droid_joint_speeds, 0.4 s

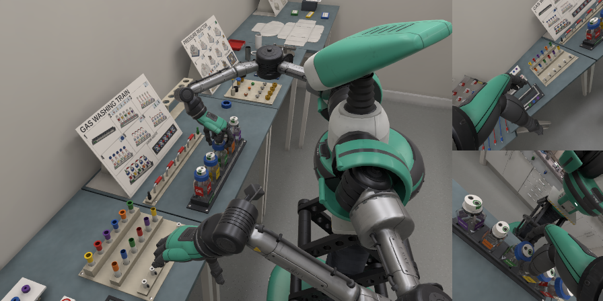R joints 102 35 -101 78 122 -109 -135, 457 -180 136, -1 1 -100, -100 0 1, 42, tips 16 20 124, 24 77 125, 6 76 125, -10 43 56, -22 42 51. L joints 110 107 -75 116 105 -79 -8, 378 433 299, -1 0 -100, -94 34 1, 96, tips 15 12 123, 21 -106 124, 4 -106 125, -13 -107 122, -28 -104 102. Torso joints 239. Base. Camera 231 828 908, 15 -77 -62, -98 -18 -2

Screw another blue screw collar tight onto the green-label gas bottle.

[-0.02, 0.00, 0.01, -0.01, -0.01, 0.00, -0.01, 0.72, 0.000, 0.000, 0.000, 0.000, 0.000, 0.000, 0.000, 0.000, 0.000, 0.000, 0.000, 0.000, 0.000, 0.000, 0.000, 0.00, -0.01, 0.00, 0.00, 0.00, 0.00, 0.00, 0.00, 0.000, 0.000, 0.000, 0.000, 0.000, 0.000, 0.000, 0.000, 0.000, 0.000, 0.000, 0.000, 0.000, 0.000, 0.000, 0.000, 0.000, 0.000, 0.000]
